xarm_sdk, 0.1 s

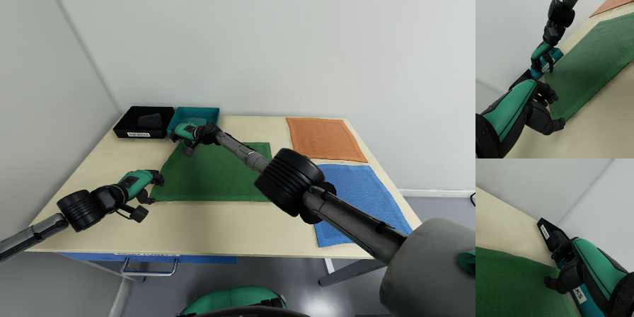R 679 146 842, 30 36 -88, 57 68 47, 40, tips 15 19 124, 21 75 125, 4 75 125, -12 75 121, -28 77 109. L 454 204 845, 24 -8 -97, -91 34 -25, 41, tips 15 -19 124, 21 -74 125, 4 -75 125, -12 -75 122, -27 -77 109. Base. Head -8 42. Camera 122 -11 1329, 67 -10 -73, -14 -99 1
right.set_servo_cartesian([679.4, 145.9, 842.4, 152.1, 0.1, 139.9])
right.set_gripper_position(357)
right.move_thumb(15.3, 19.4, 124.1)
right.move_index(20.8, 74.6, 125.3)
right.move_middle(4.3, 74.9, 125.4)
right.move_ring(-12.2, 74.9, 121.3)
right.move_little(-27.6, 76.7, 109.1)
left.set_servo_cartesian([454.1, 203.6, 845.4, -165.3, 0.7, -110.1])
left.set_gripper_position(362)
left.move_thumb(15.4, -18.8, 124.4)
left.move_index(20.9, -74.5, 125.3)
left.move_middle(4.0, -74.8, 125.3)
left.move_ring(-12.4, -74.6, 121.8)
left.move_little(-27.2, -76.9, 109.0)
base.move(0.0, 0.0, 0.0)
head.move(-7.9, 42.0)

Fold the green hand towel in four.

right.set_servo_cartesian([679.6, 146.0, 843.0, 152.2, 0.1, 139.8])
right.set_gripper_position(356)
right.move_thumb(15.2, 19.5, 124.1)
right.move_index(20.8, 74.4, 125.3)
right.move_middle(4.6, 74.4, 124.5)
right.move_ring(-12.1, 75.0, 121.2)
left.set_servo_cartesian([453.6, 205.8, 844.0, -165.3, 0.7, -110.1])
left.move_thumb(15.3, -18.0, 124.3)
left.move_index(20.9, -74.3, 125.3)
left.move_middle(3.8, -74.9, 125.4)
left.move_ring(-12.4, -74.6, 121.7)
left.move_little(-27.6, -76.8, 109.1)
base.move(0.2, 0.1, 0.0)
